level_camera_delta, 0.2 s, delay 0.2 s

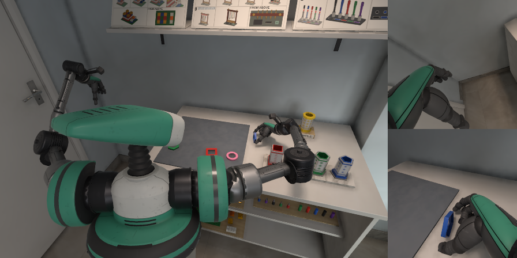R 305 752 935, -64 77 5, 11 3 99, 52, tips 15 1 124, 15 92 126, 6 44 74, -10 40 66, -22 39 60. L -507 497 991, 0 100 0, 0 0 -100, 96, tips 15 12 123, 21 -106 124, 4 -106 125, -13 -107 122, -28 -104 102. Base. Camera 784, -3 59 81, 100 5 0

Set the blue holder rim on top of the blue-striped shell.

R497496500498499471501t500500500i500500500m500500500r500500500l500500500 L500500500 B500500500
